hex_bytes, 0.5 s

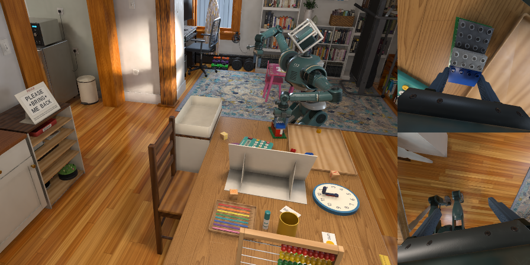R 505 715 2470, 0 100 0, -14 0 99, 110. L 574 943 1778, 0 100 -1, 100 0 1, 63. Base. Camera 1768, 1 49 87, 100 -1 0

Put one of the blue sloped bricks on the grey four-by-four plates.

8008008008008008000007FB7F873F7FB8057FF4AF800800800
